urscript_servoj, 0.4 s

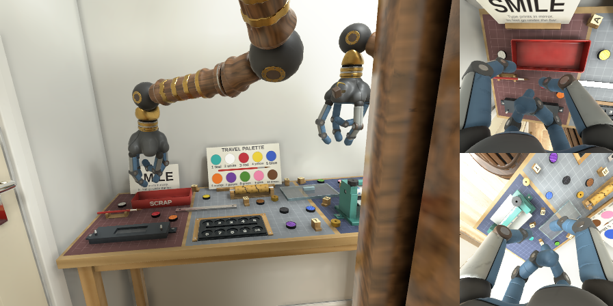R joints 80 43 -98 125 45 -108 52, 509 -288 233, 4 3 -100, 98 -19 3, 33, tips 0 -25 179, 50 0 179, 0 28 179, 26 0 113. L joints -46 54 97 88 -51 -73 77, 710 313 116, 15 10 -98, 56 -83 0, 20, tips 0 20 179, 67 0 179, 0 -20 179, 26 0 114. Torso joints 537. Camera -128 247 402, 94 -25 -25, -27 -96 -6
servoj([1.3964, 0.7485, -1.7124, 2.1868, 0.7920, -1.8763, 0.9012]) # right
rq_move(212) # right
set_thumb([0.000, -0.025, 0.179]) # right
set_index([0.050, 0.000, 0.179]) # right
set_middle([0.000, 0.028, 0.179]) # right
set_ring([0.026, 0.000, 0.113]) # right
servoj([-0.8010, 0.9367, 1.6843, 1.5403, -0.8901, -1.2819, 1.3484]) # left
rq_move(229) # left
set_thumb([0.000, 0.020, 0.179]) # left
set_index([0.067, 0.000, 0.179]) # left
set_middle([0.000, -0.020, 0.179]) # left
set_ring([0.026, 0.000, 0.114]) # left
set_torso([0.537])

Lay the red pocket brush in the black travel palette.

set_ring([0.026, 0.000, 0.114]) # right
servoj([-0.7472, 0.9467, 1.7022, 1.4843, -0.9669, -1.1825, 1.6402]) # left
set_index([0.068, 0.000, 0.179]) # left
